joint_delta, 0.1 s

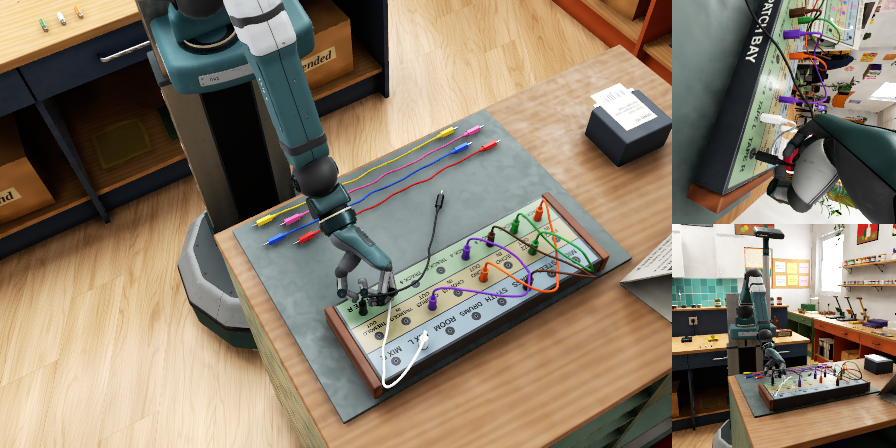R joints -7 45 107 -30 -62, 702 51 100, 58 -47 -67, 63 78 0, 7, tips 18 32 107, 18 63 108, 6 43 74. Torso joints 706. Base. Camera 1245 -135 1147, -56 16 -81, 38 92 -7

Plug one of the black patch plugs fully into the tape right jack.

R500500500500500493t500505500i501495500m500500500 B500500500
